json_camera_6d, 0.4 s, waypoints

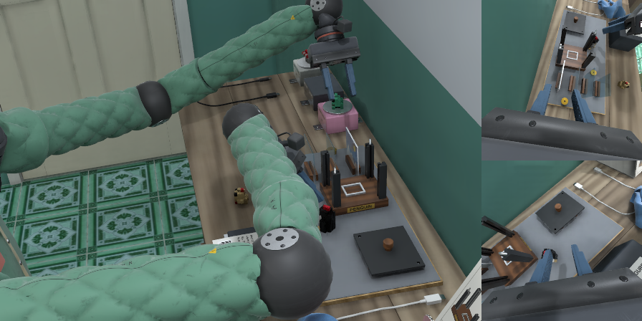R 144 86 1413, 65 73 18, -38 53 -76, 37. L 232 -155 1635, 19 98 -10, -98 18 -6, 40. Camera 1732, -9 -84 -54
{"right": {"position": [0.144, 0.086, 1.413], "rotation": [0.652, -0.424, -0.628, -0.384, 0.529, -0.756], "gripper": 0.037}, "left": {"position": [0.232, -0.155, 1.635], "rotation": [0.041, -0.111, -0.993, -0.981, 0.182, -0.061], "gripper": 0.040}}

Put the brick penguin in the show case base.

{"right": {"position": [0.140, 0.053, 1.458], "rotation": [0.539, -0.305, -0.785, -0.632, 0.469, -0.617], "gripper": 0.037}, "left": {"position": [0.233, -0.155, 1.635], "rotation": [0.041, -0.112, -0.993, -0.982, 0.181, -0.061], "gripper": 0.040}}
